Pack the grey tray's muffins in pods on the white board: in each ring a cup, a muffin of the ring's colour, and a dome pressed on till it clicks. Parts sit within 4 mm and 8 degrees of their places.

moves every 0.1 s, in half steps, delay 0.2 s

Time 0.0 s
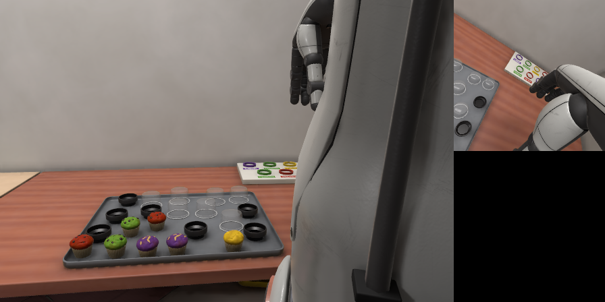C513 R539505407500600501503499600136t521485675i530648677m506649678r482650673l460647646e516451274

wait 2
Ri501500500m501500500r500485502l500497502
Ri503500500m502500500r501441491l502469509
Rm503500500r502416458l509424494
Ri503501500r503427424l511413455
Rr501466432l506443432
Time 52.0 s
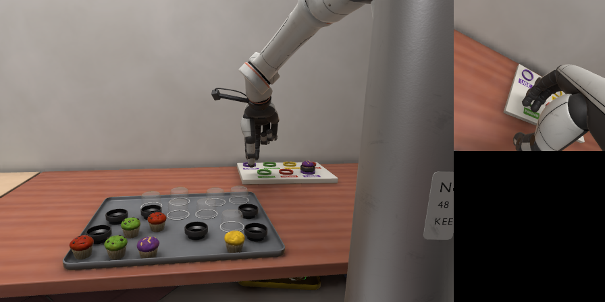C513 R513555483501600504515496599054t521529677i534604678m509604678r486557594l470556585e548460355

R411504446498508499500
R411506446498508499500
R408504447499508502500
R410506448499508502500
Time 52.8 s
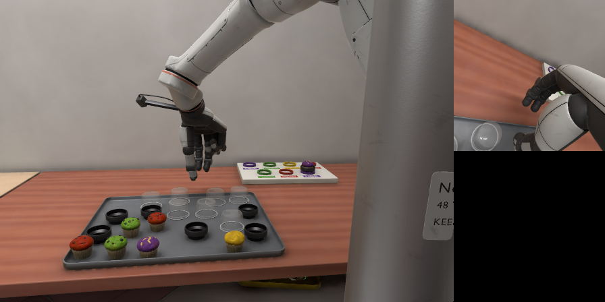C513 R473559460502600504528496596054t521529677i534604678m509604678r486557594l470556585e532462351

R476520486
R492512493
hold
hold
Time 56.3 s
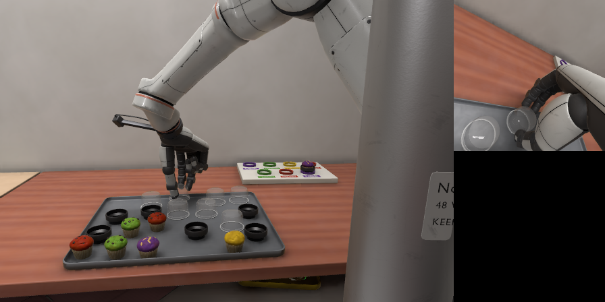C513 R466566456501600504529496595043t521534677i533599678m509598677r486557588l470556579e528465352

R559434531500494500500
R584456543499492502500t500506499i500496499m500497500r499501497l500501497
R594476549499492502500
R596486551500492500500r499502498l500501498
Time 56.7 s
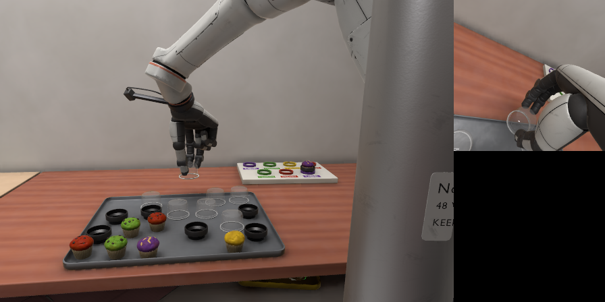C513 R477552463501600503526496597042t521535676i533599678m509598677r486558584l470558576e536460350

R597494552500492500500
R596496551500492500500
R598496550503492499500
R596494551503492499500
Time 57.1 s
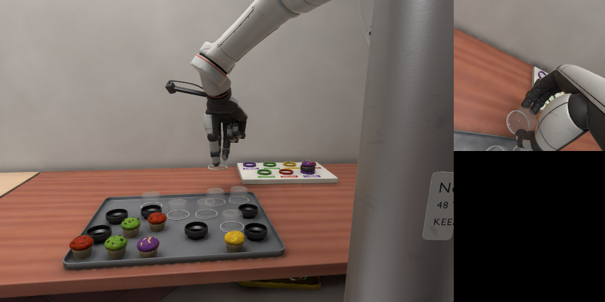C513 R498551474500600502519498598041t521535676i534598678m509597678r486560582l469559574e544459352

R596496551502492501500
R597496552502492501500
R598496550503492499500
R597496549503492499500
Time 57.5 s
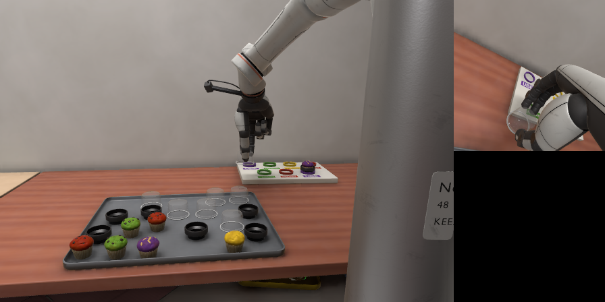C513 R522550488500600503512497599040t521536676i534598678m509596678r486560582l469559574e550460356

R596494551502492501500
R597496552500492500500
R597496552500492500500
R597498552503492499500
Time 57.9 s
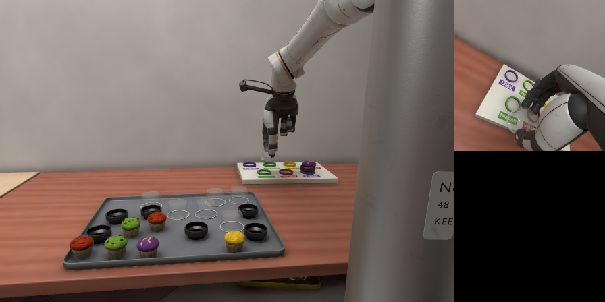C513 R540550498500600503506497600040t521536676i534598678m509596678r486560582l469559574e557463363

R597498552503490499500
R592502548502492501500t502505499i499496499r500501499
R591508547502492501500
R572514536503494499500
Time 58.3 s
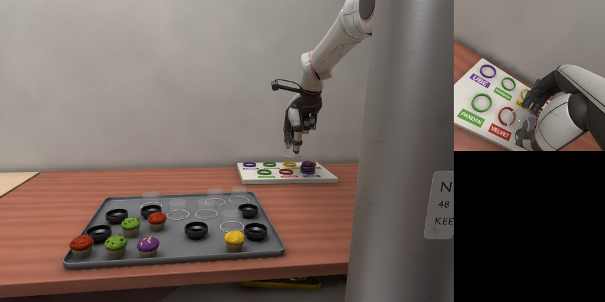C513 R561550510500600502499498600039t521536676i534598678m509596678r486560582l469559574e564470373

R545520522503496499500
R520516510
R506506501
hold
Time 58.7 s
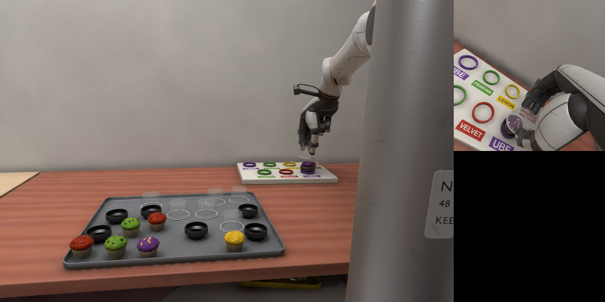C513 R572554516499600503495497600039t522536676i533597677m509596678r486560581l469559574e569476379

hold
hold
Rt500504500i500497500m500498499
hold
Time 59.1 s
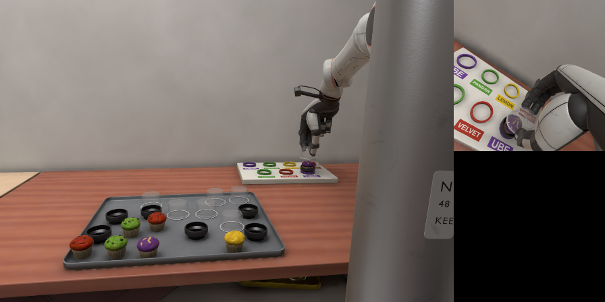C513 R572554516500600503495497600039t522536676i533597677m509596678r486560581l469559574e569476379

R498498499
Rt500506499i500496500m500498500
hold
hold
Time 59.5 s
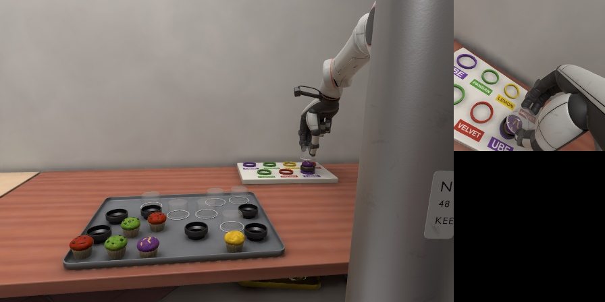C513 R572554516500600503495497600039t522536677i534597678m509596677r486560581l469559574e569476379

Ri499496499m500497499
R501500498
R501512498
R501524498
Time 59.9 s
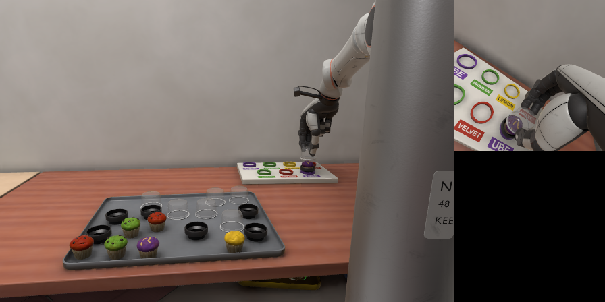C513 R572554516500600503495497600038t521536677i533596678m509595677r486560581l469559574e569476379

R501534498
R501534498
R499530497
R499522497
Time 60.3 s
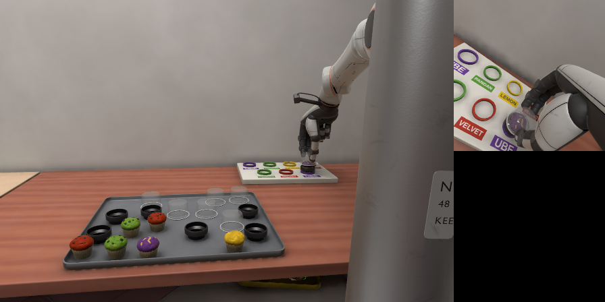C513 R572561516500600503495497600040t521535677i534597678m509596678r486560581l469559574e569477380

R500524496
R499526497
hold
R500520496m500498500
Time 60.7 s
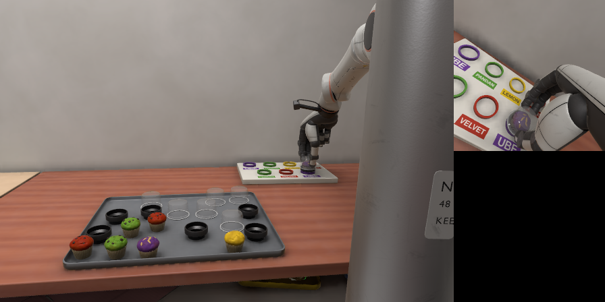C513 R572564516500600504495496600043t521532677i534598678m509596677r486560581l469559574e569477381

hold
hold
hold
hold
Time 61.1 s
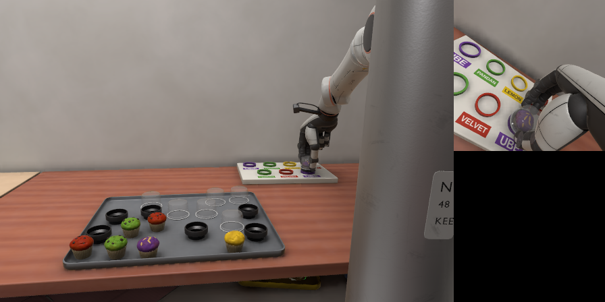C513 R572566516500600504495496600045t521532677i534598678m509598678r486560581l469559574e569478381

hold
hold
hold
hold
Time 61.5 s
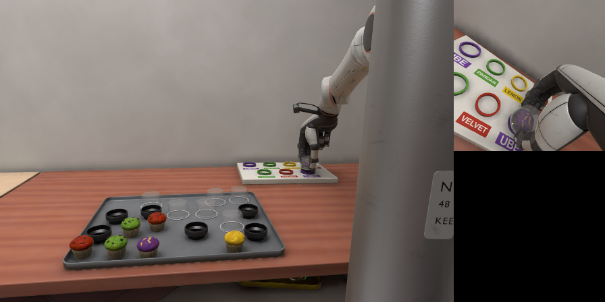C513 R572566516500600503495497600045t521532677i534598678m509598679r486560581l469559574e569478381

hold
Rt501511498m500495498
R501496498
R501488498
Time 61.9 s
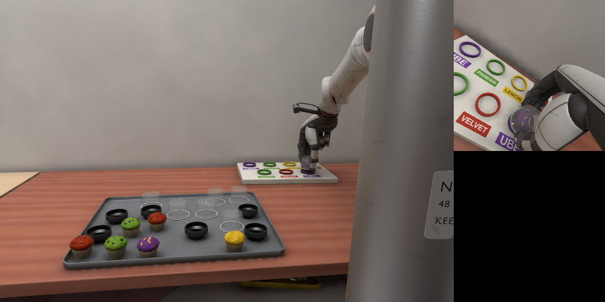C513 R572566516500600503495497600045t521532677i534598678m509598678r486560581l469559574e569478381

R501482498
hold
hold
hold
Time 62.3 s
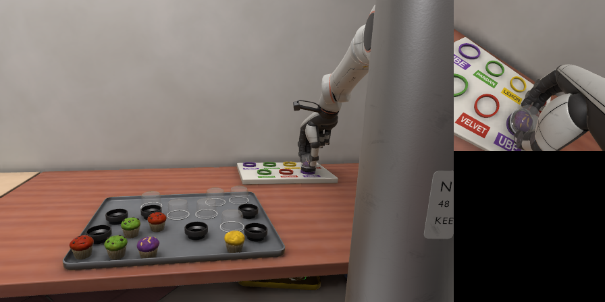C513 R572564516500600503495497600045t521532677i534599679m509598678r486560581l469559574e569477381

R499506497
R499512497
R498518499
R501520498
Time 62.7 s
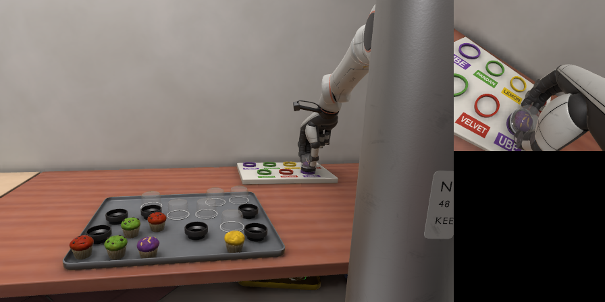C513 R572566516500600503495497600045t521532677i534599678m509598678r486560581l469559574e569478381

R501522498
R501528498
R500528496
hold
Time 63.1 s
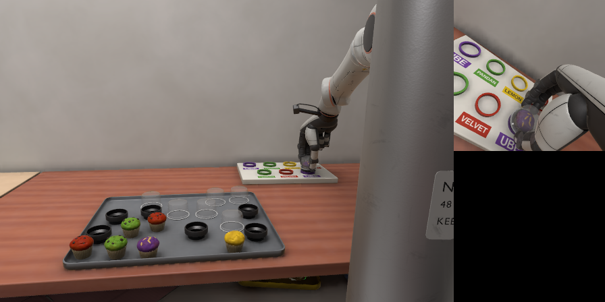C513 R572567516500600504495496600045t521531677i534598678m509597677r486560581l469559574e569478382

R500526496
hold
R500524496
R500516496
R500504496
R500494496
R500486496
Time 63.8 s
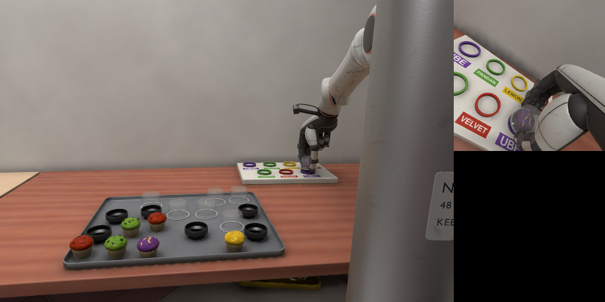C513 R572567516500600504495496600045t521531677i534598678m509598678r486560581l469559574e569478381

R500484496
hold
hold
hold
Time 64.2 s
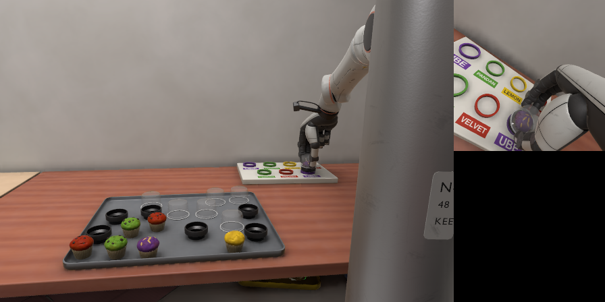C513 R572565516500600503495497600045t521531677i534598678m509598678r486560581l469559574e569477381

R501506498
R501514498
R501520498
R499520497
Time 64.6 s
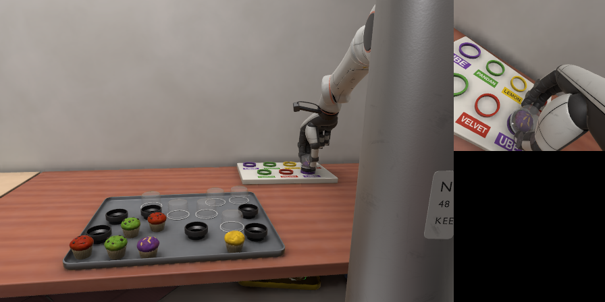C513 R572566516500600503495497600045t521531677i534598678m509598678r486560581l469559574e569478381

R499526497
R499532497
hold
R500530496
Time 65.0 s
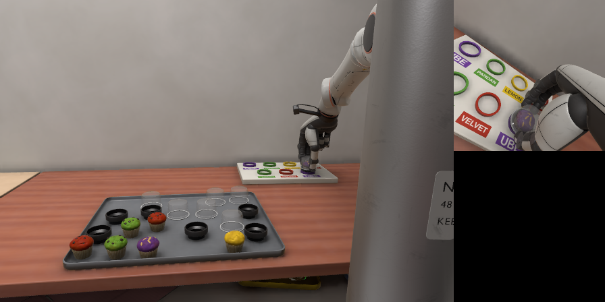C513 R572567516500600504495496600045t521531677i534598678m509598677r486560581l469559574e569478382

hold
hold
hold
R500516493
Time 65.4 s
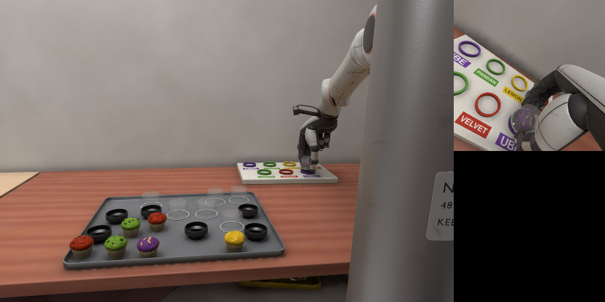C513 R572567517500600505495495600047t521530677i534598678m509598677r486560581l469559574e569478382

R500504493
R500494496
R500486496
R500486496
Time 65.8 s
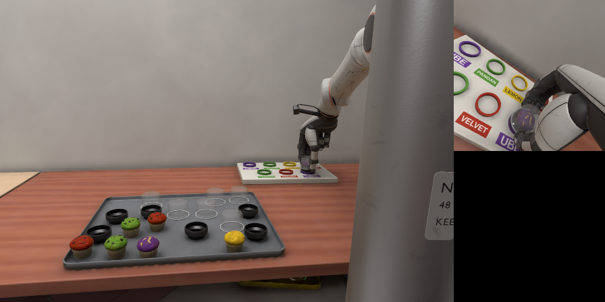C513 R572567516500600504495496600046t521531677i534599678m509598678r486560581l469559574e569478381

hold
R501496498
hold
Rt500508499i500496499m500495499
R500502500t500503500i500499500m500498500
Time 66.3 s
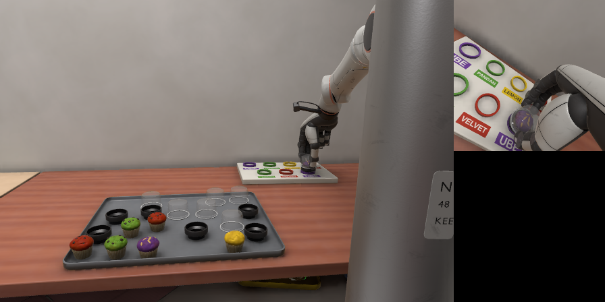C513 R572565516500600503495497600046t521531677i534599678m509598678r486560581l469559574e569478381

R499506502t500499500i500501500m500501500
Rt500499500i500502500m500502500
R499498497t500498500i500502500m500502500
R500486496t500498500i500503500m500503500
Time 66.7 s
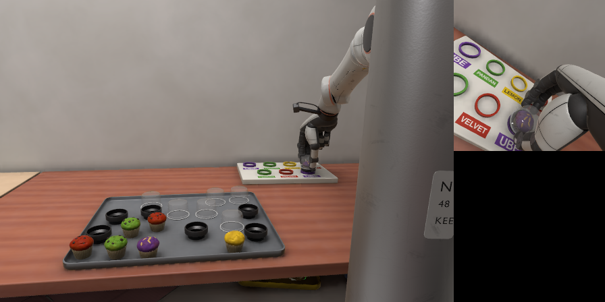C513 R572566516500600503495497600049t521530677i534600679m509599678r486560581l469559574e569478381

R502476497t500497500m500503500
R501464498t500499500i499503500r500499502l500499502
R501458498t500501500r500500505l500500504
R502464497i500500499r500499506l500498505
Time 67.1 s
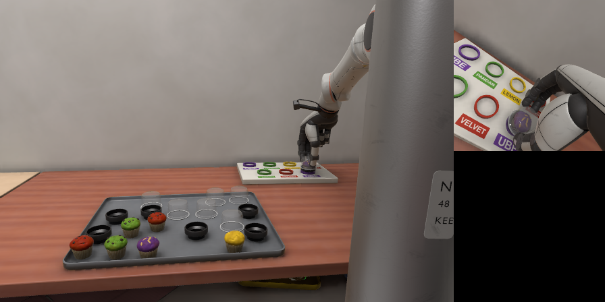C513 R572561516500600503495497600054t521527677i534603679m509603678r486560582l469558575e569477380

R502476497r500499504l500499503
Rr500500503l501497505
Rt500501499r500500503
Rr500500503l502498504
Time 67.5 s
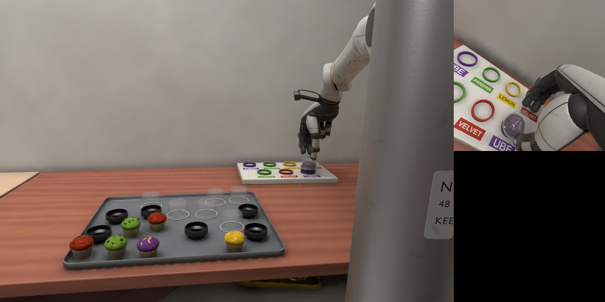C513 R572556516500600504495496600053t521529677i534603678m509603678r486559587l469556579e569476379

Rr500500503l501500503
Rr500500503
R499512497r500499502
R499528497
